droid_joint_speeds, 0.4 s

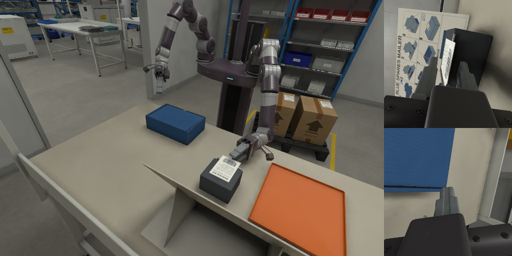R joints 4 35 8 110 -70 -32 -52, 574 -113 182, 59 45 -67, 55 38 74, 0. L joints 31 66 42 40 -49 -63 -66, 670 386 78, 98 -19 -8, -9 -1 -100, 34. Torso joints 728. Base. Camera 1219 582 592, -67 -49 -56, -61 79 4

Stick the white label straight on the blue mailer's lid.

[0.00, 0.00, 0.00, 0.00, 0.00, 0.00, 0.00, 1.00, 0.00, 0.03, -0.02, -0.02, 0.00, 0.01, 0.01, 0.64, 0.000, 0.000, 0.000, 0.000]
